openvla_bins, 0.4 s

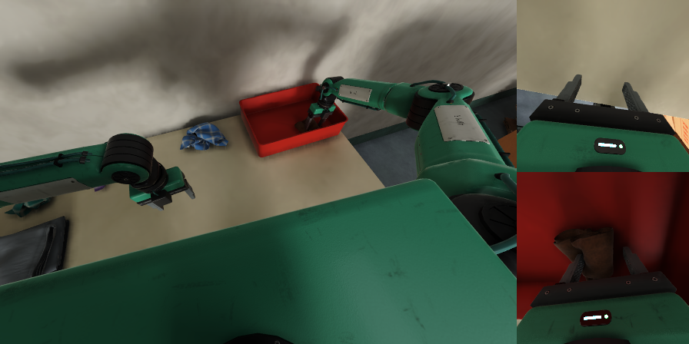R 281 -239 892, -12 54 84, 93 -23 29, 75. L -235 81 500, 0 50 86, 92 -34 20, 79. Base. Head -14 60. Camera 685, 0 -50 -87

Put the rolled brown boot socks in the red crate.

130 128 128 129 130 127 174 128 128 128 128 128 128 184 128 128 128 128 128
